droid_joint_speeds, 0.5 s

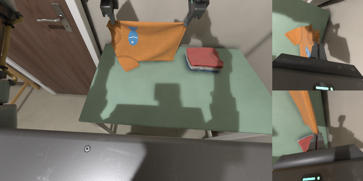R joints 120 15 -122 61 -68 23 -132, 718 -231 249, 34 0 -94, 94 0 34, 4. L joints 119 6 -123 57 -67 25 54, 720 160 249, 34 0 -94, 94 0 34, 4. Torso joints 630. Base. Camera 118 3 530, 51 3 -86, 5 -100 0

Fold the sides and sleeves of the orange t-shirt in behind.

[0.07, -0.15, -0.10, -0.39, 0.04, 0.15, -0.17, 0.94, 0.07, -0.14, -0.11, -0.37, 0.02, 0.12, -0.18, 1.00, 0.000, 0.000, 0.000, 0.000]
